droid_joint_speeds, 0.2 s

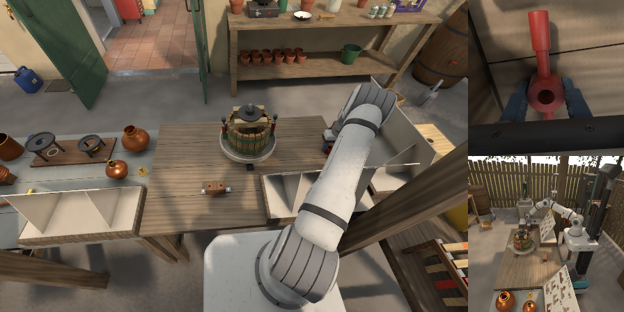R joints 36 67 70 0 43 -33, 597 -391 20, 0 0 -100, 6 100 0, 42. Torso joints 556. Base. Head -5 53. Camera -2 144 819, 60 -5 -80, -8 -100 0

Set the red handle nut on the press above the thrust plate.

[0.00, -0.16, 0.09, 0.00, 0.07, -0.04, 0.71, 0.001, 0.000, 0.000, 0.00, 0.00, 0.00]
